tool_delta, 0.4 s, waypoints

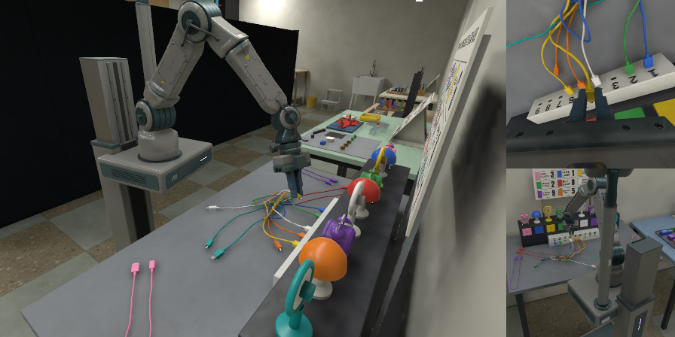R 148 390 682, 20 93 -32, 82 1 57, 12. Camera 526, 2 42 91, 100 -4 0

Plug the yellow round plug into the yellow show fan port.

R498614485487500468488
